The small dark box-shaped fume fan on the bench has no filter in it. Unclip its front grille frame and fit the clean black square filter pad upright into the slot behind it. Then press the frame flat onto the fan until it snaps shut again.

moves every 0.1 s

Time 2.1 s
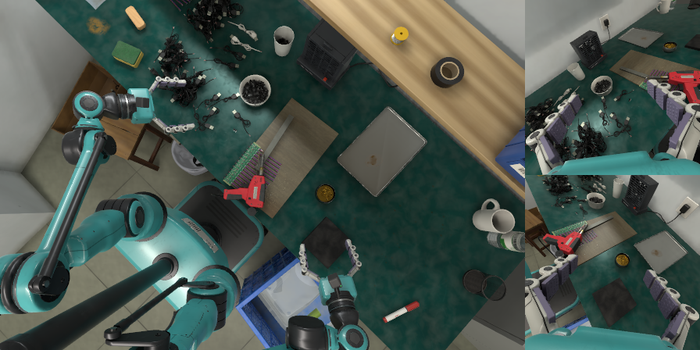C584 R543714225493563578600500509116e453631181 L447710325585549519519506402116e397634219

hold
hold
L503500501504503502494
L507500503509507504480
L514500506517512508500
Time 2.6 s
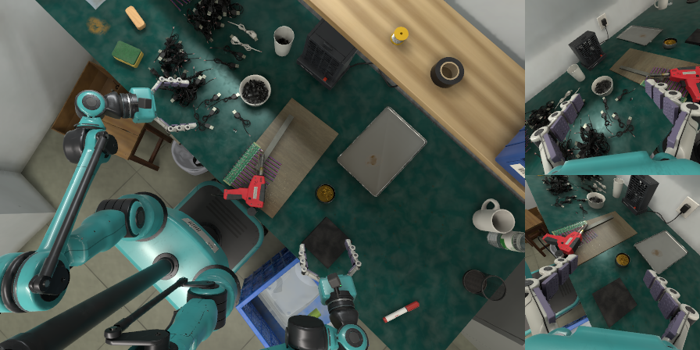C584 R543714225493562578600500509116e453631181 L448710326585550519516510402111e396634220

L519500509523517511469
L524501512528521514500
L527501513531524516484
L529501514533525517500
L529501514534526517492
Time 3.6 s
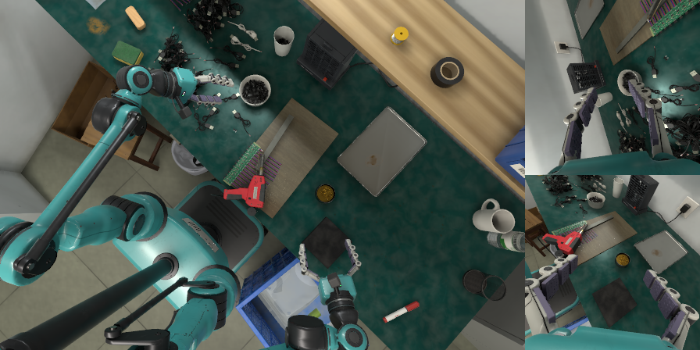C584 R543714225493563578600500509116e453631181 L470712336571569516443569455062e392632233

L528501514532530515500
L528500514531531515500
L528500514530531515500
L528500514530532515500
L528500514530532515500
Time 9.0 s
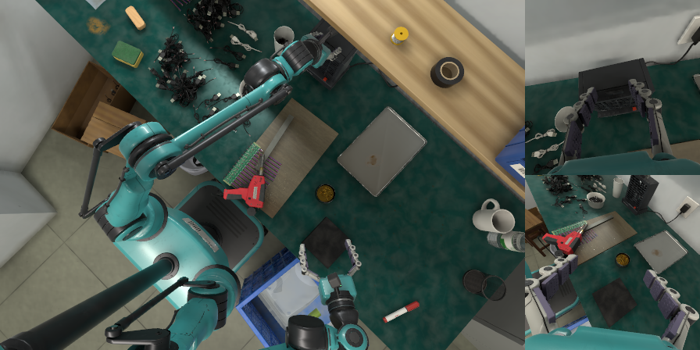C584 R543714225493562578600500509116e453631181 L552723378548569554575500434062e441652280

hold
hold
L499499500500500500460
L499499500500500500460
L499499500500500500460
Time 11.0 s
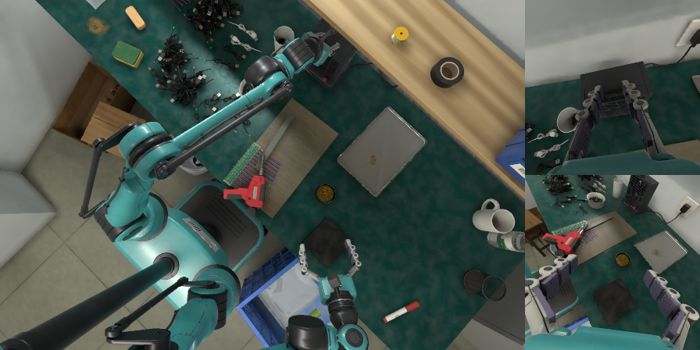C584 R543714225493562578600500509116e453631181 L553721379548570554575500434036e441652280

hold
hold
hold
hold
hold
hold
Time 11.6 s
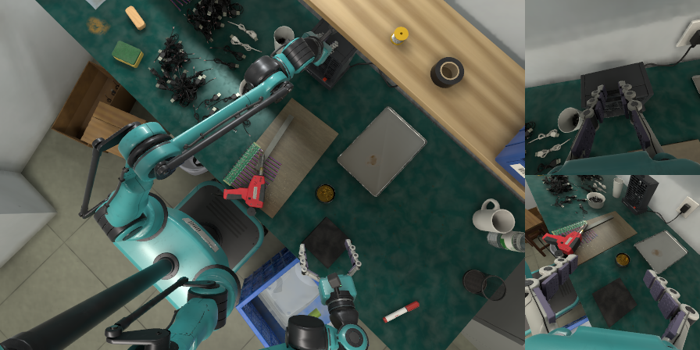C584 R543714225493562578600500509116e453631181 L553720379548569554575500433025e441652280

hold
hold
hold
L499498500500500500540
L499498500500500500540
L499498500500500500540
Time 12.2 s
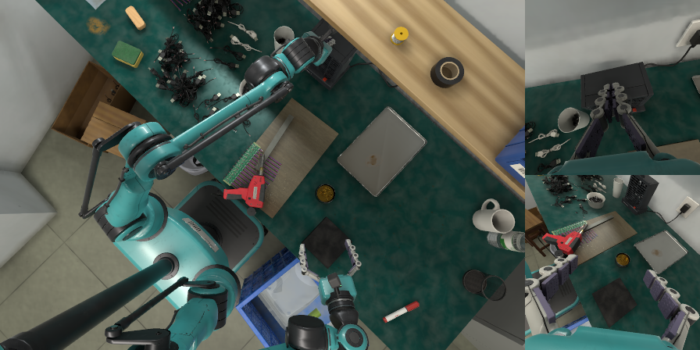C584 R543714225493562578600500509116e453631181 L553720379548570554575500433010e441652280

L499498499500500500540
hold
hold
L499500500
L499503500
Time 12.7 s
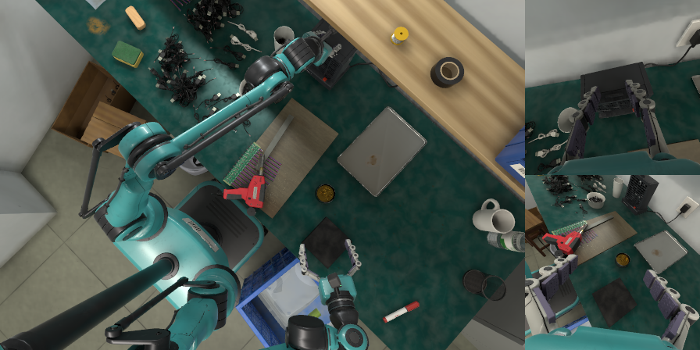C584 R543714225493562578600500509116e453631181 L553720378548570554575500433050e441652280

L499506500
L499508500500499499500
L499508499
hold
hold
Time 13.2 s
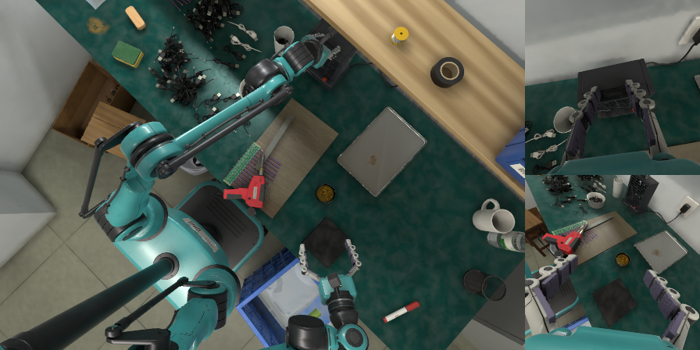C584 R543714225493562578600500509116e453631181 L553724378548569554575500434050e441653280

hold
L499498500500500500460
L499498500500500500460
L499498500500500500460
L498499500500500500464
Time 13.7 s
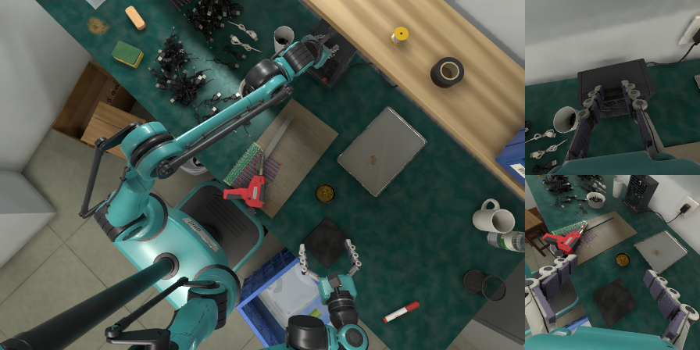C584 R543714225493562578600500509116e453631181 L553724378548569554575500434035e442653280

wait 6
L499498500
L499497500
L499494500
L499492500
L499489499
L499489499
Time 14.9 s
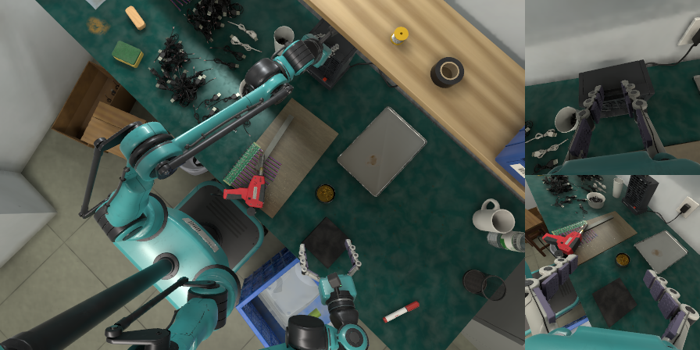C584 R543714225493562578600500509116e453631181 L553722378547569554575500434035e441653280

L499491500
L499494500
hold
hold
hold
R502507502498500500484 L493498493
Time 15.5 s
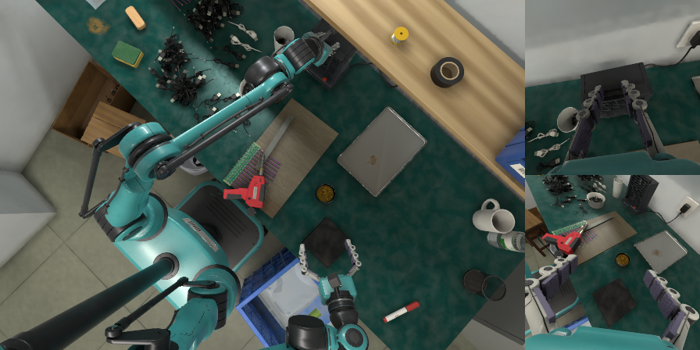C584 R543714225493562578600500509116e453631181 L553720378548569554575500434035e441652280

R505516505495501501472 L486497485
R509529509491501502500 L478494475
R512539512488502502500 L471490467
R515548514485503501500 L464486462
R517554516484503500500 L456484461500499500500
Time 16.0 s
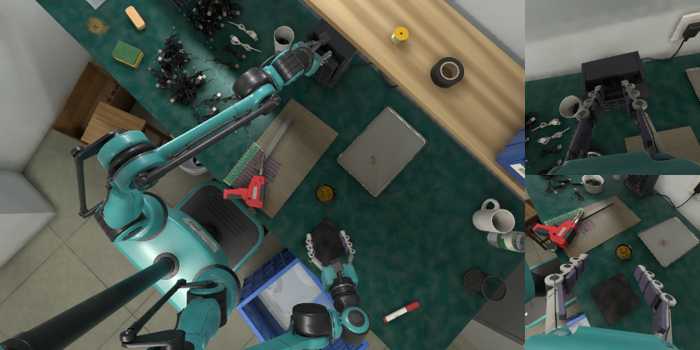C584 R546725228493570571600503508088e462631181 L546719371548569554575500434035e433644272

R518556517483503499500 L446483473500497500500
R518556517483503498500 L438485489499494500500
R517553516484504497500 L434488512499491501500
R516547515486503496500 L433492529499489501500
R513537512490503496500 L433493540500488501500
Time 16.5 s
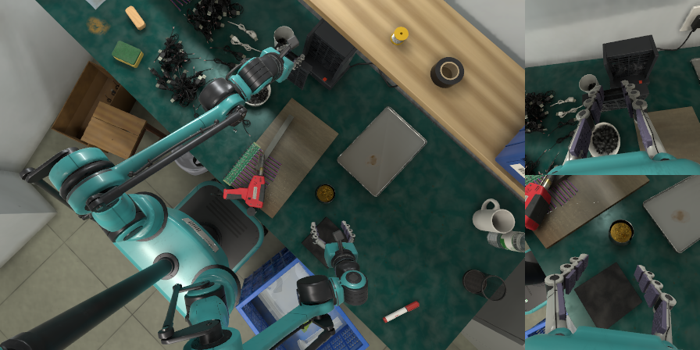C584 R555750235497585553600503502088e479633185 L521713366543569558580500440035e418636263

R509527509493502497500 L434494543500488500500
R505515505495501498500 L434494544501487500500
L434494544501487500500
R500501500499500499500 L436494544500487500500
L439494542500488500500
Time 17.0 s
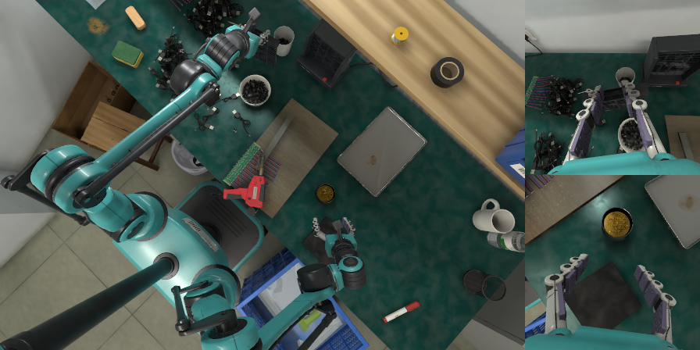C584 R557757237500588547600500500088e485635188 L496712384533569564589499455035e412635264

L447495536500490500500
L457495528501492501500
L470496519501494501500
L481497512
L489498506500498500500
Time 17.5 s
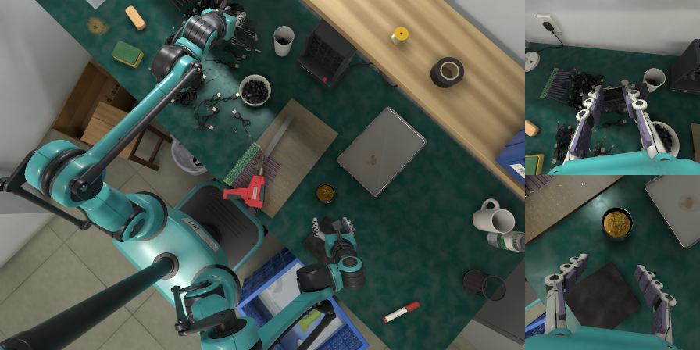C584 R557757237500588547600500500088e485635188 L479710396526569567593500464035e410635267

L495498503
L497498501500499500500
L499498500
hold
hold
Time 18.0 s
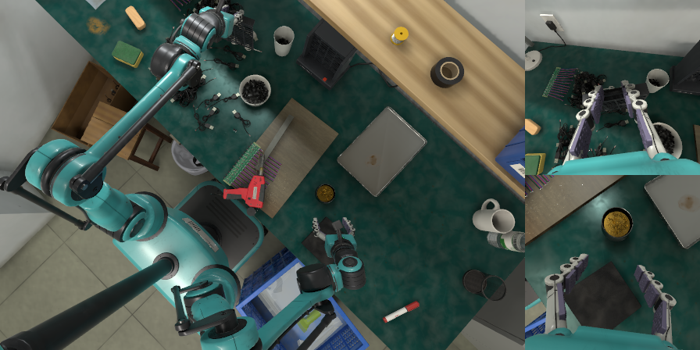C584 R557757237500588547600500500088e485635188 L478710397525569568594500465035e410635267

hold
hold
R499497499
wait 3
L500498499
hold
hold
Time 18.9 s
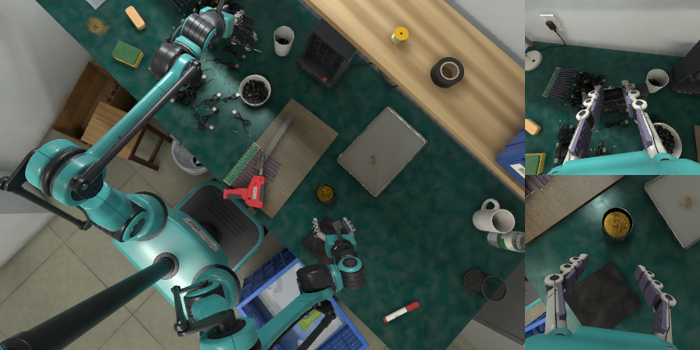C584 R557757237500588547600500500088e485635188 L479710397525569568594500465035e410635267

R499504499495500500500
R499510499489500500500
R499516499483500500500
R499519500481500500500 L499499499
R499522499482500499500
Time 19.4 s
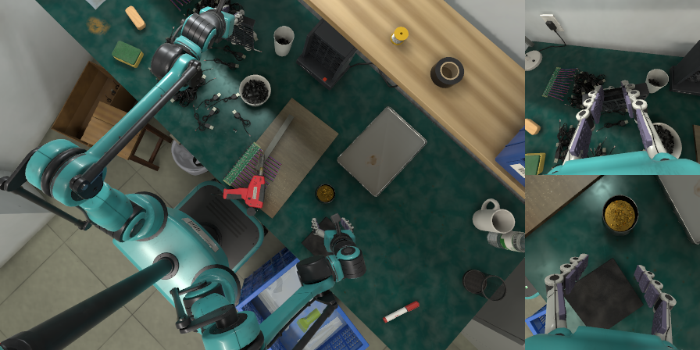C584 R557760237500593536600500500088e487636191 L479710397525569568594500465035e410635267

R499523499485500499500
R499520496489500499500
R500516492
R500510485497500500500
R501504478
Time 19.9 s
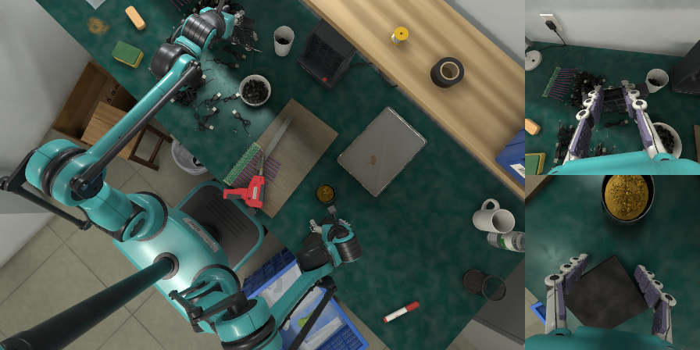C584 R557770235500598520600500500088e492638195 L479710397525569568594500465035e410635267

R502501471
R504499466
R505499464
R505499463
R505499463
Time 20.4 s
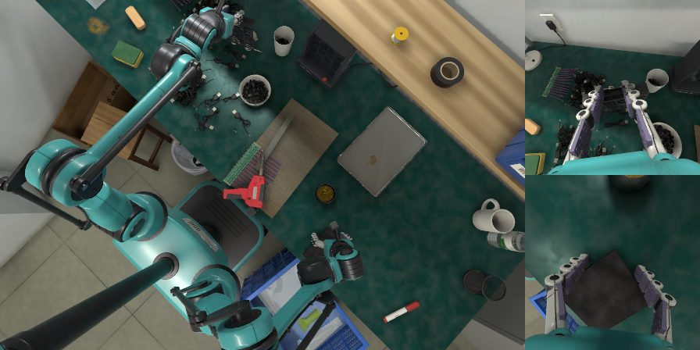C584 R559770223500598520600500501088e492638191 L478710396525569568594500465035e410635267

R505499463
R505499463
R505499462
R505499462
R505499464
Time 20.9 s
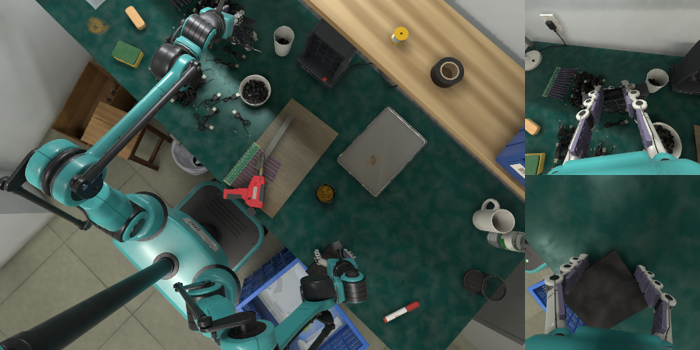C584 R561770208500598520600500501088e492638186 L479710396525569568594500465035e410635267

R504499471
R503497478
R502489488
R500479495501499499504
R498471495502494496500
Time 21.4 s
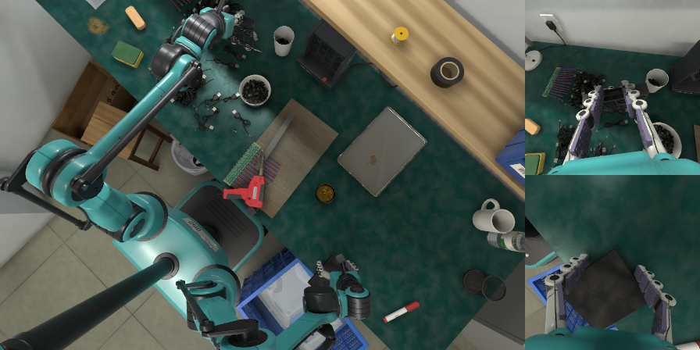C584 R562768200500598520600500501088e491637183 L479710396525569568594500465035e410635267

R496470491502488492510
R495477484501482487500
R494486479500478484505
R494493476500475482500
R494496474499474482506
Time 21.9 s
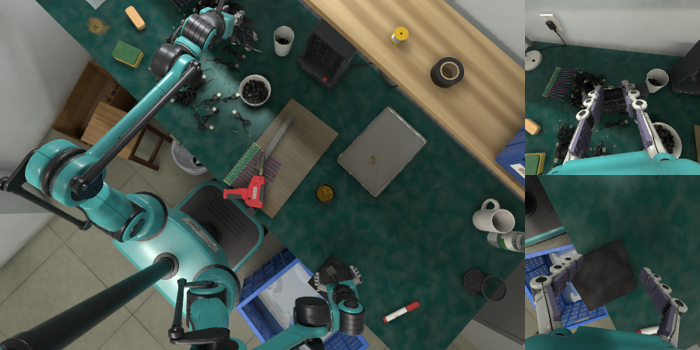C584 R560760194511597523596484524104e478633181 L478710396525569568594500465035e410635267

R494497473498474482500
R494497473498474482504
R494497474498475482500
R494498476499477484500
R495498481499482487500
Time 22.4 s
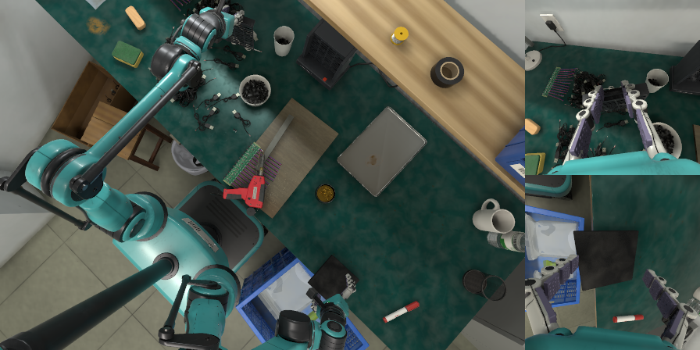C584 R558759183526593528574463556114e472632179 L478710396525569568594500465035e410635267

R496498487499487491500
R498498493
hold
hold
hold
hold
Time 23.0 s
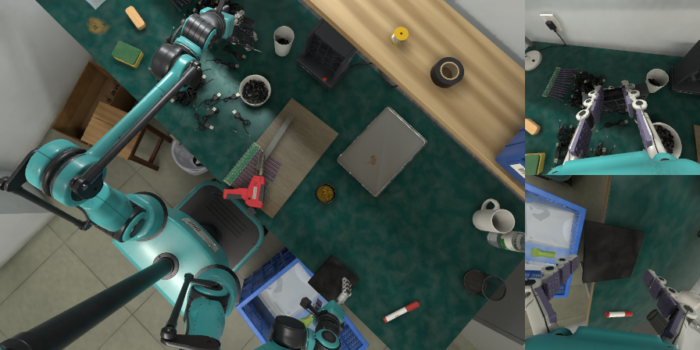C584 R557759180530591530564458564114e471632178 L479710396525569568594500465035e410635267

R500507500
R500517501500499500500
R501526501500498500500
R502531501
R502533502500498500500
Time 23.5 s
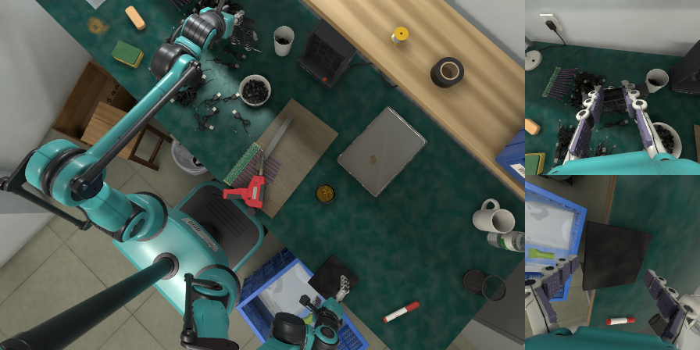C584 R558766181530591530563458565114e481634175 L479710396525569568594500465035e410635267

R503532503500498500500
R506524506
R509513509
R510502512501500500500
R510493513502500499500
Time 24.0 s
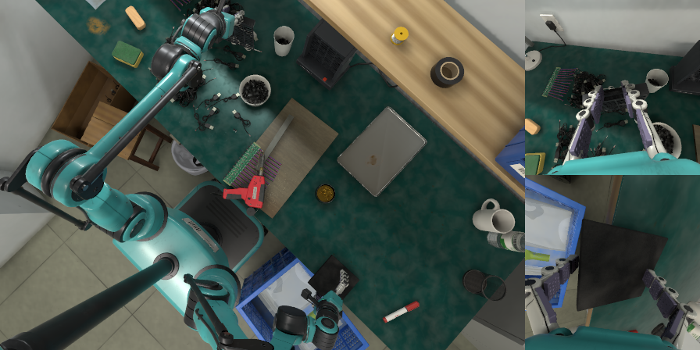C584 R561775183529591531562458566114e495639173 L479710396525569568594500465035e410635267

R508482510504500496500
R507473508505500494500
R505468506507500493500
R506466507508500493500
R507466508508500493500
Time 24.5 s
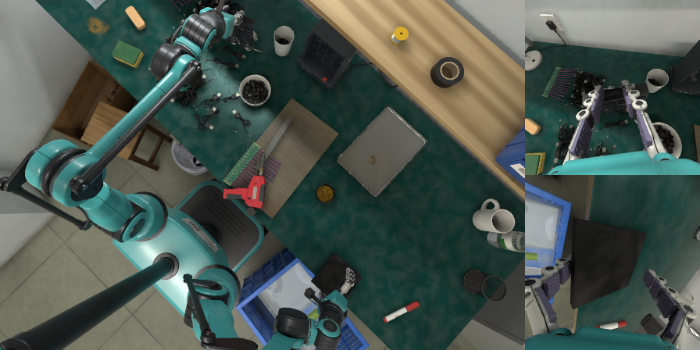C584 R564766187535586537559449563114e486635175 L478710396525569568594500466035e410635267

R508466509508500492500
R509466510508500492500
R509468511508500492500
R510471511508500493500
R509475511507500494500
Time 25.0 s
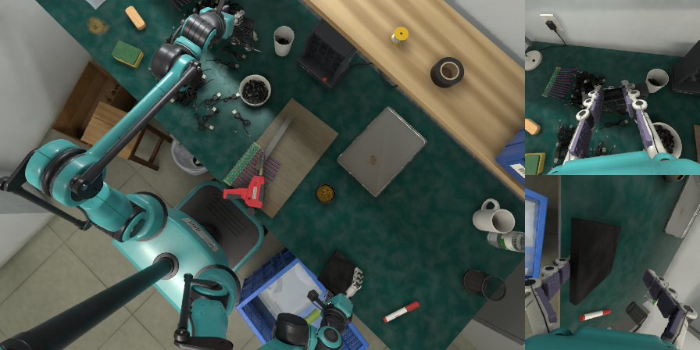C584 R567755191542579545554438558114e476633177 L479710396525569568594500465035e410635267

R506482507
R503489504
hold
R500498500501500499500
hold
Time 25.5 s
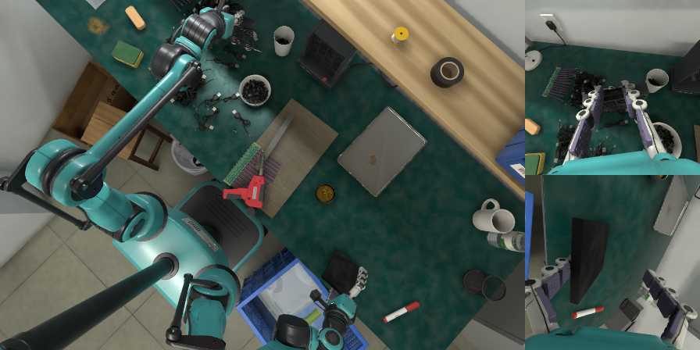C584 R570749193545575549551433555114e474632177 L479710396525569568594500465035e410635267

R499499499500500499460
R499498499500500500460
R499498500500500500460
R499498500500500500460
R499499500500500500460
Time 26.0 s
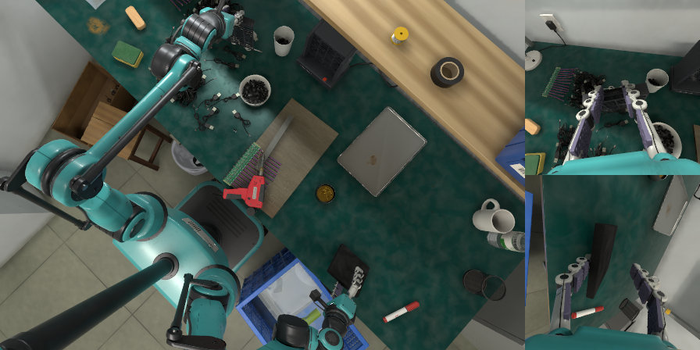C584 R570749193546574549551433554073e474632177 L479710396525569568594500465035e410635267

R499499499500500500460
R499499499500500500460
R500498499500500500466
hold
R499498500
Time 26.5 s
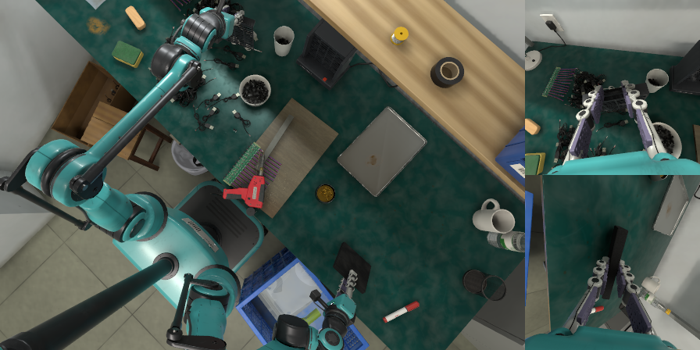C584 R570749193546575549551433555014e474632177 L479710396525569568594500465035e410635267

hold
hold
hold
R505492505
R511484512
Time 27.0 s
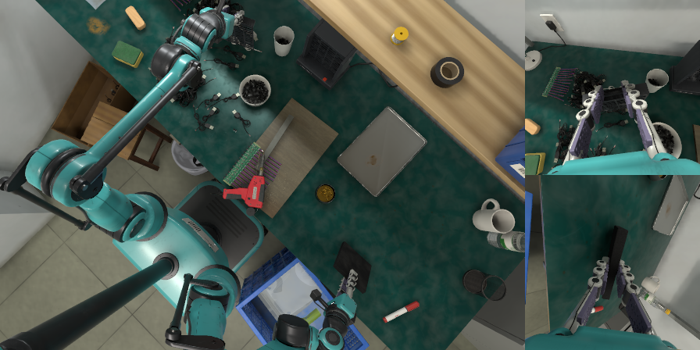C584 R570749193546575549551433554014e473632178 L479710396525569568594500465035e410635267

R520474521
R525465528
R528460535501500499500
R527458542
R518461551
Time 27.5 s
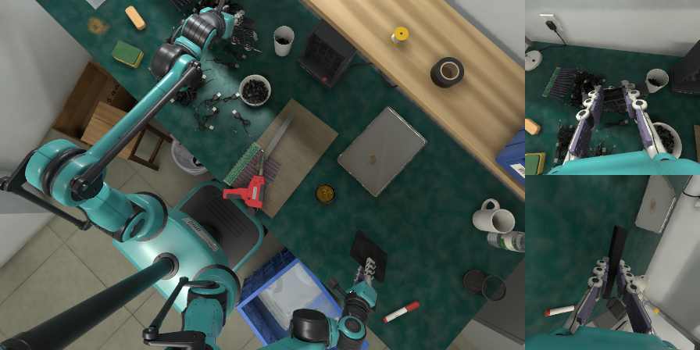C584 R581735206545575548551434555014e467631180 L479710396525569568594500465035e410635267

R506467559
R491477565
R478485568
R469492569502499498500
R465495568
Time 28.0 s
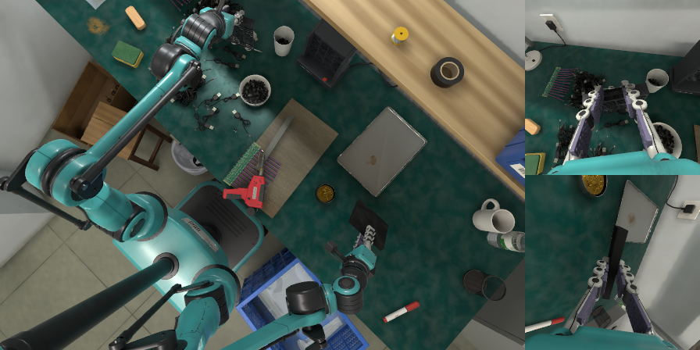C584 R576728233546574548550433555014e459631181 L478710396525569568594500466035e410635267

R464497568
R463498568
R463498568502499500500
R463498568
R463497568
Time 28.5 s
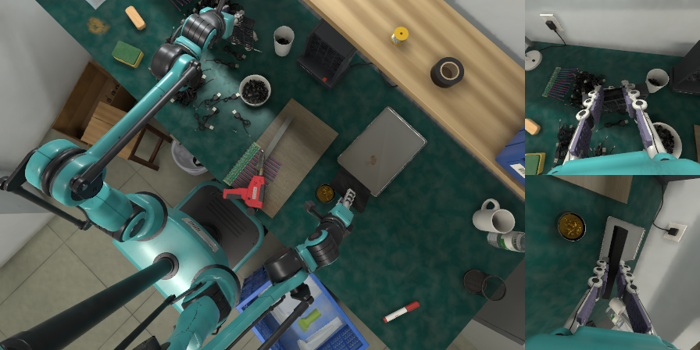C584 R563727261547573549550432554014e457631180 L478710397525569568594500466035e410635267

R463497568
R463497568502499500500
R464498569
R464498568502498499500
R464498568
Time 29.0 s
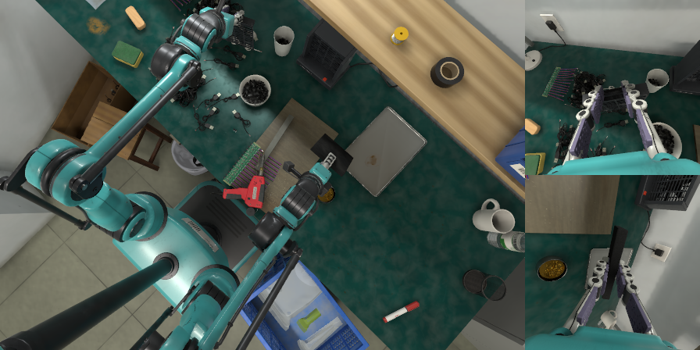C584 R549727289547572551549431553014e462631184 L478710397525569568594500466035e410635267

R463498568
R463497568
R463497568501499500500
R464497568
R464498568
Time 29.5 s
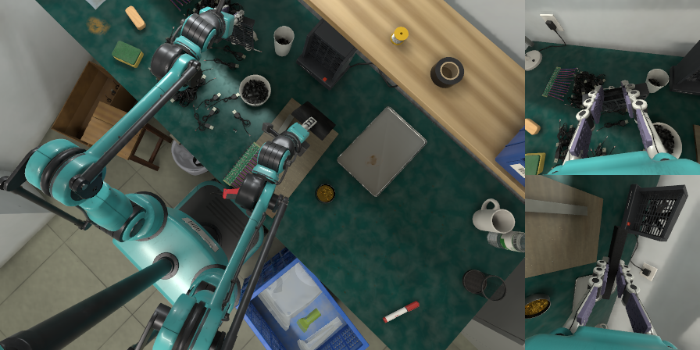C584 R535726317547572551548430554014e467633198 L478710397525569568594500466035e410635267

R465498567501499500500
R469499567
R476500566500499501500
R490504561499499502500
R505507556497499503500
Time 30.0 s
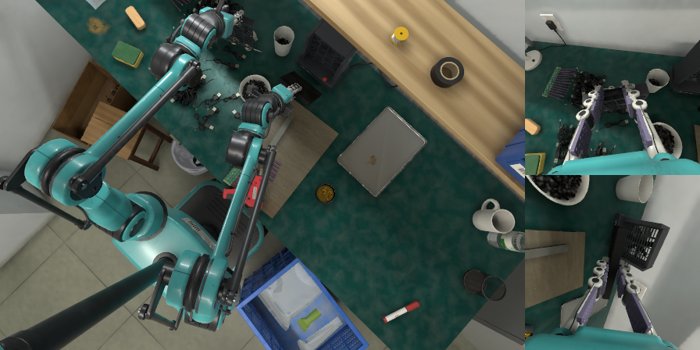C584 R526727344546573551548432555014e469639216 L478710397525569568594500465035e410635267

R518509548496499504500
R526510540495500505500
R525509531496500505500
R521507523497500504500
R514504514
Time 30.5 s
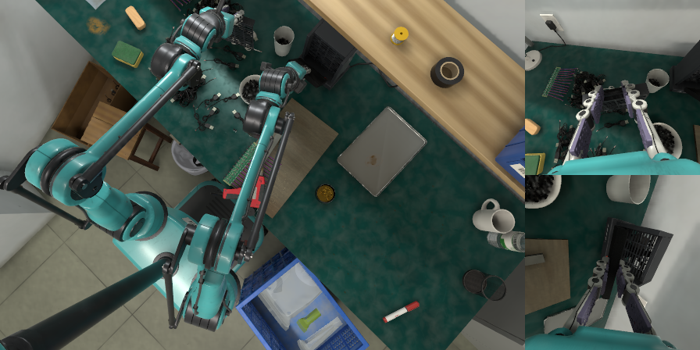C584 R535732359541579546553438559014e476649232 L478711397525569568594500465035e410635267

hold
hold
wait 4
R501497498
hold
hold
